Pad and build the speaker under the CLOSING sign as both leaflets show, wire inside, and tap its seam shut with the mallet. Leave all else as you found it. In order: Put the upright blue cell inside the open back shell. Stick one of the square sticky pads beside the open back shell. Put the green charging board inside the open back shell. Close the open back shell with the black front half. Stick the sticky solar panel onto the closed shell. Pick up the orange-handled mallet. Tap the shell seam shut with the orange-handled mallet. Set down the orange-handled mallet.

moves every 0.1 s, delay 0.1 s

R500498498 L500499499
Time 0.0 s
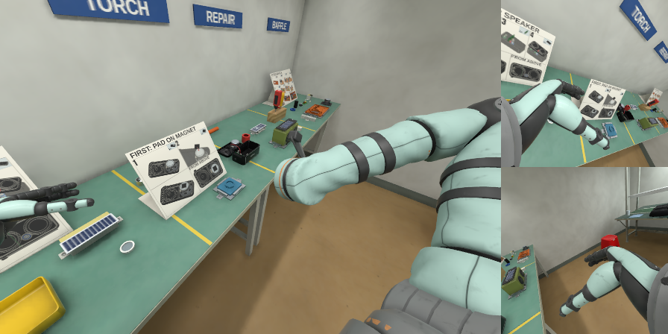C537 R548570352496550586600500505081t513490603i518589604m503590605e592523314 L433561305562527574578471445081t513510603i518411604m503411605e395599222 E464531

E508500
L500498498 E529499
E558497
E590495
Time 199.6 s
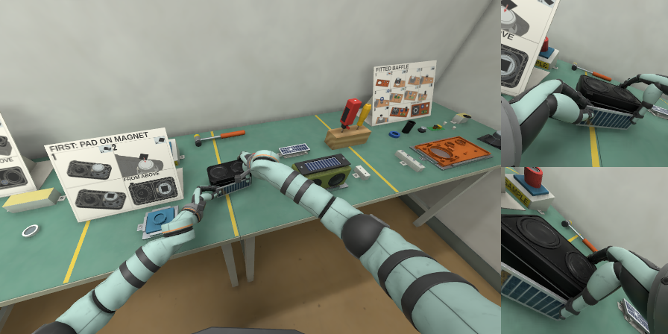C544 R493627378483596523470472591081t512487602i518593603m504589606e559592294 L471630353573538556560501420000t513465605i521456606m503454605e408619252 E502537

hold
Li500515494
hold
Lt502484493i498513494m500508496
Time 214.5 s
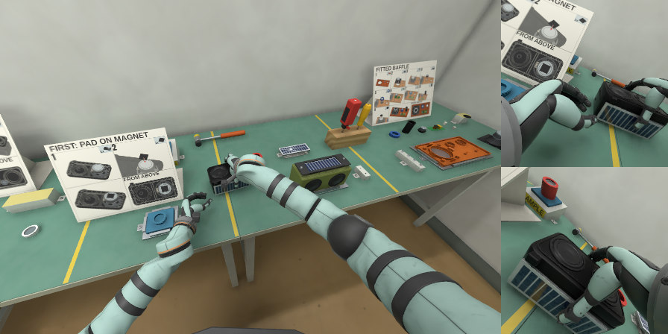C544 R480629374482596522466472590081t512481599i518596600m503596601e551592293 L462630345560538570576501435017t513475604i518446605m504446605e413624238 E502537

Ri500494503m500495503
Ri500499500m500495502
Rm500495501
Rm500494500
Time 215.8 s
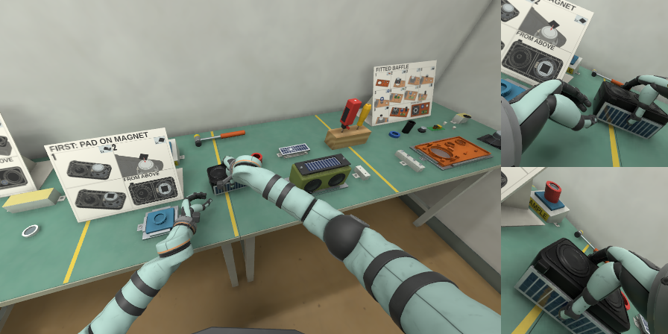C544 R478629373482596523465472590081t512486601i518592603m503584606e549592293 L462630345560538570576501435017t513475604i518446605m504446605e413624238 E502537

Rt500501500i500499501m500500499 L501490499
Rt500499499i500500499m500501500 L501483500
Rt500498499m500502500 L501476501
Rt498498499i500500499m500503500 L500470504500501501500t500501500e494495515
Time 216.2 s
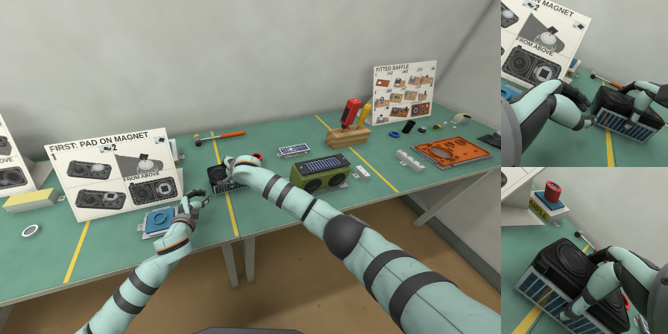C544 R478629373482596523465472590081t512484600i518594602m503585605e550592293 L462625346560538570576501435017t513475604i518446605m504446605e413624239 E502537

R501499499t498498499i500502498m500503500 L498463509501501503500e491492523
R501498499t501493495i500509494m500511496 L497457514501502505500t500501500i500499500m500499500e491489531
R501496499t505492494i500510493m500513494 L496453518501503507500t500501500e491486537
R501490499t501493493i500509491 L495450520501503509500t500502500i500498500m500498500e490482539
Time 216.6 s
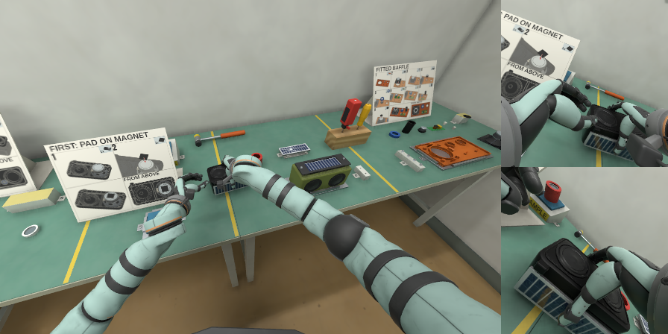C544 R478628373482596522465472590081t512478597i518597601m503593603e550592293 L461609351559541569574506433018t513476604i518445605m504445605e410621248 E502537

R501482499t503498498i500503497 L494449519502504509500e490477539
R501474498t502502502i500498500 L494449518502504509500t500502500i500498500m500498500e489474538
R502468498t501505503 L494449517502504510500e490472537
R504466500t498504502 L494449516503504510500t500502500i500498500m500498500e490469535
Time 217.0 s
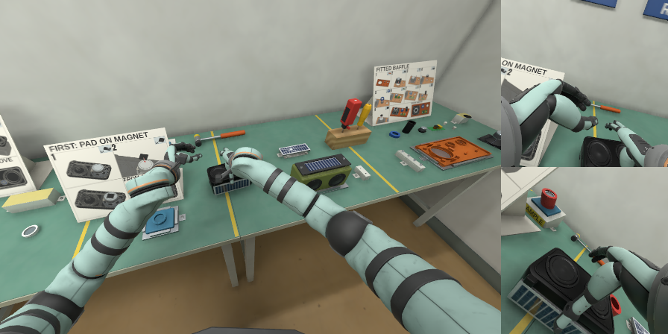C544 R478620373482596522465472590081t515475596i518601597m503600599e551590294 L458587359557548567568518429022t513478604i518443605m504443605e406611265 E502537

R508466501501500500500t498503501 L493449516503504510500e489466532
R515470503502500500500 L492449514503505511500t500502500i500498500m500498500e489463528
R523476505503501501500 L493448512504505512500e489462525
R530482504504501501500 L493449511504505512500t500503500i500498500m500497500
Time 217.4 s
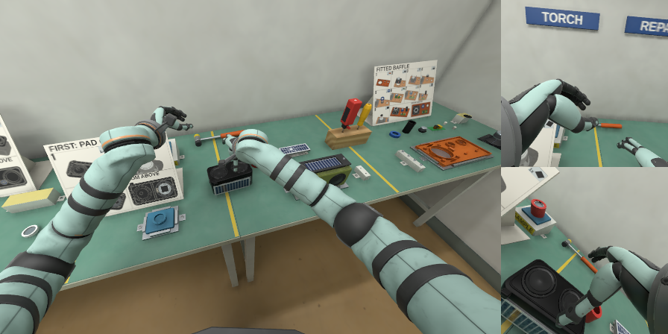C544 R483607374482595525466470589081t513479597i518600598m503600599e555587296 L454565366553554565559532426026t513480604i518441605m504441605e401596279 E502537

R534484503505501501500 L492451509504506512500t500502500i500498500m500498500
R536484502505501501500e530500498 L492453506505506512500t500503500i500497500m500497500
R537485501505501501500 L491457503506505511500
R538485499505501502500 L491460501506505511500t500503500i500498500m500498500
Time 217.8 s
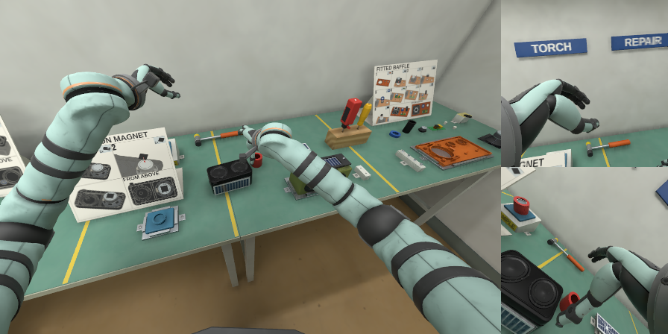C545 R497600376481593532468463587081t513479597i518600598m503600599e567587296 L450545370548559565545547424032t512482604i518439605m504438605e396579286 E502537

R540485497505501502500 L492464498506505512500
R542485496506501501500 L492467496506505512500t500502500i500498500m500498500
R544486494506501501500 L492470494506505512500
R546486492506501501500 L493473492507506511500t500502500i500498500m500498500
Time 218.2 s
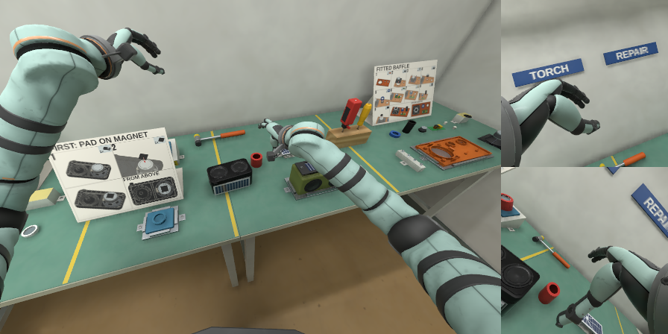C545 R515593376479589540470455584081t513479597i518600598m503600599e581589291 L445530370542562566529560426036t512485604i518437605m504436605e392568288 E502537

R547487490506501501500 L492475490507505511500
R547488487506501502500 L492478488507505511500
R547489485506501502500 L493481487507505511500
R547490483506502502500 L492483486507505511500
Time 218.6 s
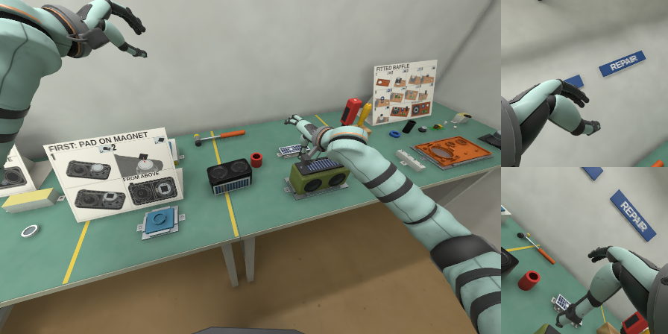C544 R536588371478584549472446580081t513479597i518600598m503600599e598590282 L442520366537562570512571431039t512486604i518435605m504435605e387561285 E502537

R547492481507502501500 L492485484507504511500
R546493479507501501500 L493488482507504511500
R546494477506501502500 L493491480506504511500
R545495476506501502500 L493494480506504510500
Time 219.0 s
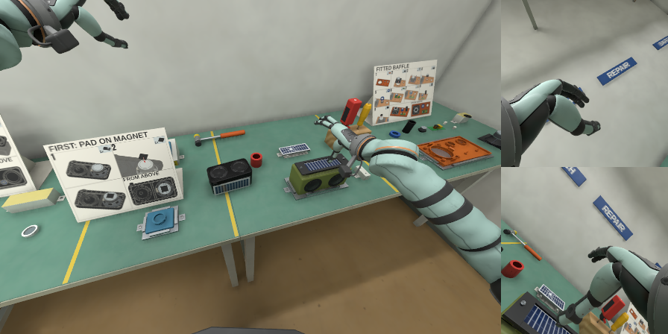C544 R557584363477578558475438574081t513479597i518600598m503600599e614589267 L438514359531560574494579439039t512486604i518435605m504435605e381557279 E502537

R544496475506501501500 L494497482506504509500
R543498473506502501500 L495498486504503506500
R542499472506502502500 L497499491502501504500
R542500471505501502500 L499499494
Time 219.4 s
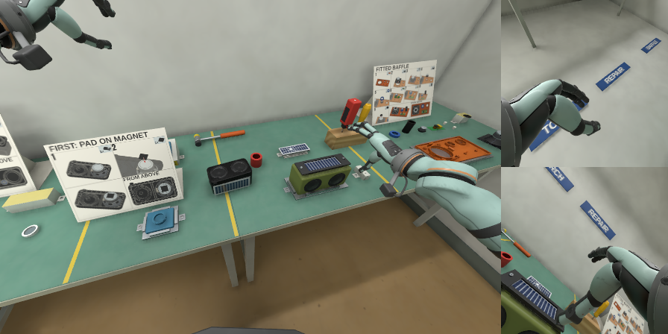C544 R576583352477572566478430568081t513479597i518600598m503600599e626585248 L435513353528557577482582445039t512486604i518435605m504435605e376556272 E502537

R541500469505501501500
R540501468506502501500 L500499499500500500500
R540502467506502502500
R539503466505501502500 L499499499
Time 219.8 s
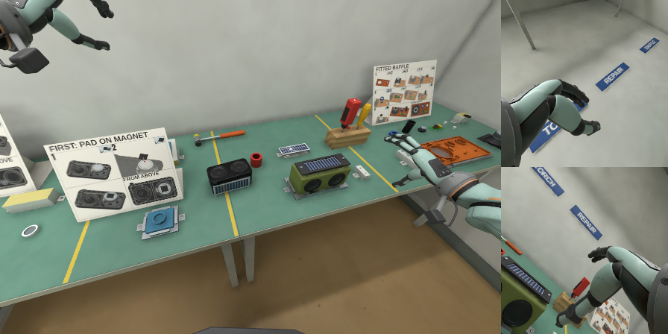C544 R593583338477565572480424562081t513479597i518600598m503600599e632576226 L435514352527557577481582446039t512486604i518435605m504435605e375556271 E502537

R538504465505501501500
R535504466505502501500
R529504470504502501500
R522504476503501501500
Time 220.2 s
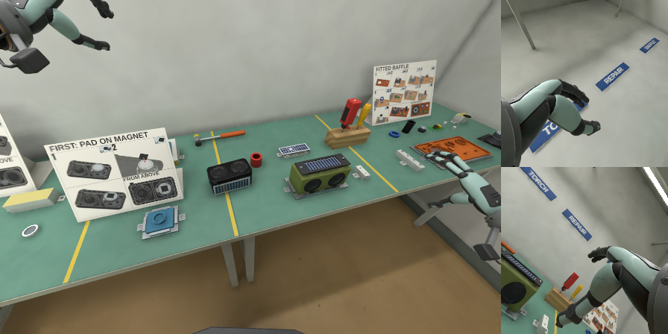C544 R609585324476560577483420557081t513479597i518600598m503600599e633565208 L435514353527557577481582446039t512486604i518435605m504435605e375556271 E502537

R515503484502501500500
R509501492
R504499497501500500500
R501499498
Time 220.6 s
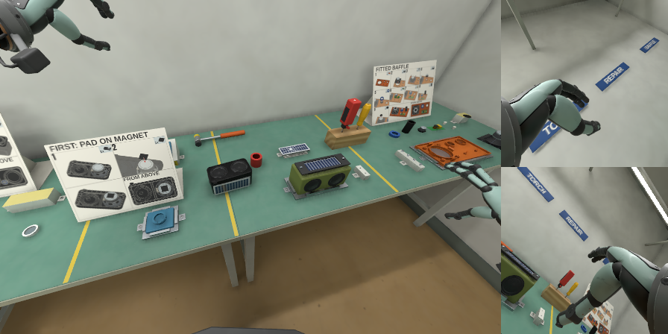C544 R614586318477558578483418555081t513479597i518600598m503600599e632562202 L435514353527557577481582446039t512486604i518435605m504435605e375556271 E502537

hold
hold
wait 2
L498498498
hold
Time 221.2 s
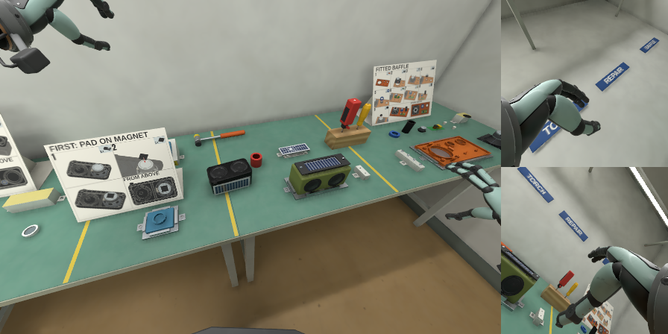C544 R614586318477557579483418555081t513479597i518600598m503600599e631562202 L435514353527557577481582446039t512486604i518435605m504435605e375556271 E502537

L499499498
L499499498
hold
hold
R499503500e499508500 L499504500e497499496
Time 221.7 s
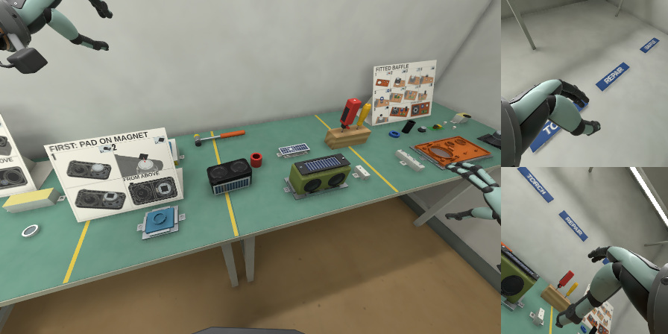C544 R614586318477557579483418555081t513479597i518600598m503600599e631562202 L435514352527557577481582446039t512486604i518435605m504435605e375556271 E502537

R499511500499500500500e499516501 L499512501e494502494
R500518500e498521501 L500519501e494508496
R500523501e498525501 L500524501e494513496
R500527500e497527501 L500527501499500500500e494515495
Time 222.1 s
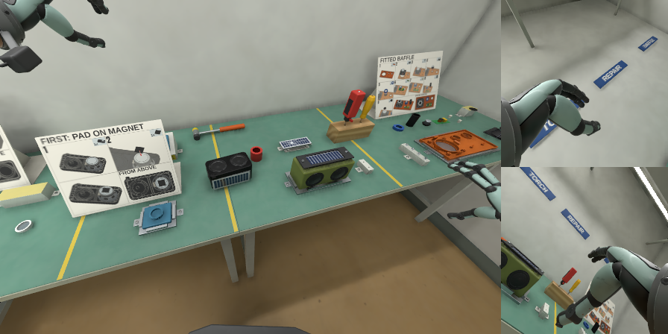C546 R614586315477558578483419556081t513479597i518600598m503600599e631561199 L434514350527558577481582446039t512486604i518435605m504435605e373551265 E502537

R499521499e498523500 L499521499e495513496
R499517498e498519501 L499516497e496512497
R500516498e498518501 L499516498e496512498
R500516499e498519501 L499516498e496512497
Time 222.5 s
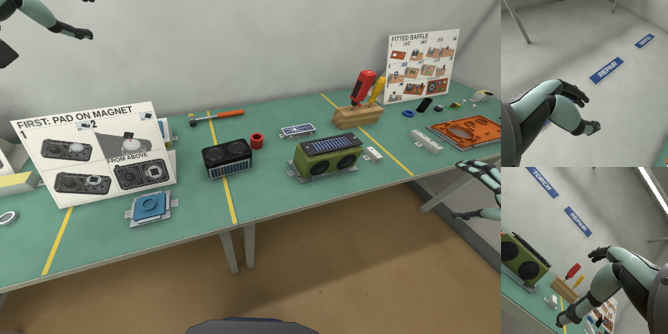C549 R614586310477558578483419556081t513479597i518600598m503600599e630561193 L434514344527558577481581445039t512486604i518435605m504435605e371547258 E502537

R499518499e497521501 L500518498e496512496
R499515499e497521500 L500515497501501500500e497510495
R500509498e497517499 L500509496e498505494
R500502497501500500500e497511499 L499501495501500500500e499499494
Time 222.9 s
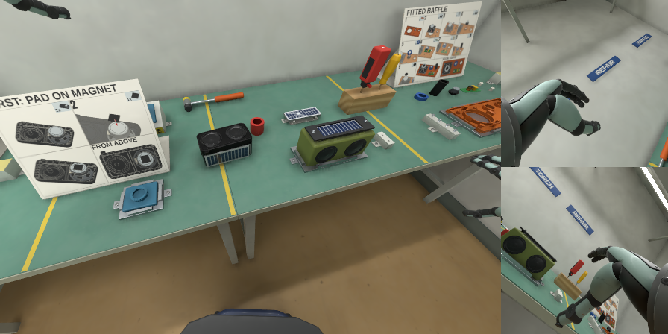C552 R614583303477558578483419556081t513479597i518600598m503600599e628558186 L434511337527558577481582445039t512486604i518435605m504435605e369541249 E502537

Re499505500 L499497496e500497496
Le500498499
hold
hold
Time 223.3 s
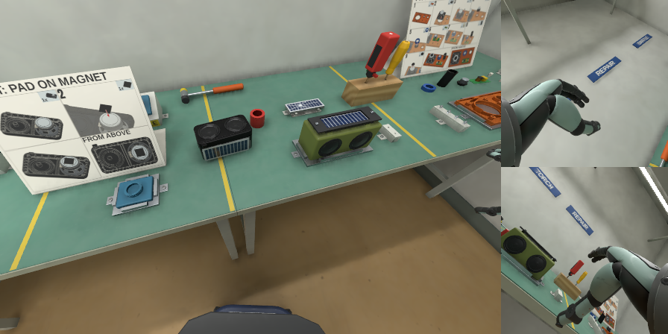C553 R614579300477558578483418555081t513479597i518600598m503600599e627556183 L434506334527557577481582446039t512486604i518435605m504435605e369535245 E502537

hold
B502497500
B507490500
B513481500
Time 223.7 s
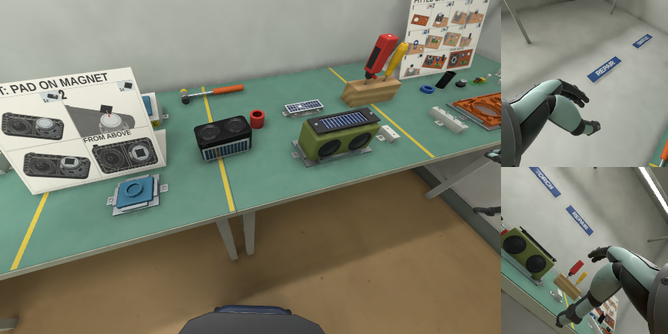C552 R614578301477558578483418555081t513479597i518600598m503600599e628557184 L434506335527557577481582446039t512486604i518435605m504435605e369536245 E502537

R504502501500500501500 B519473501
B525466501
B529460500
B532455500
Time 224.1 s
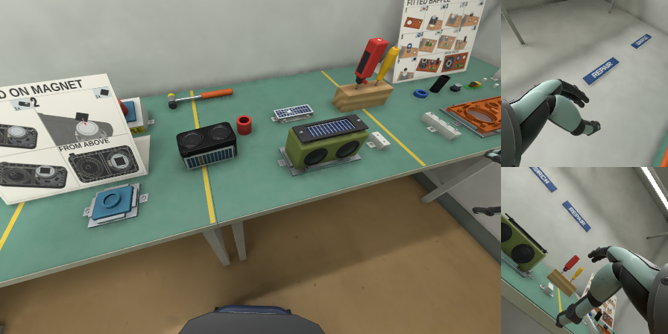C552 R614579301476557578484418555081t513479597i518600598m503600599e626557183 L434506335527557577481582446039t512486604i518435605m504435605e367536244 E502537

B535450501
B537448501
B538446501
R500499499 L501499499 B538446501
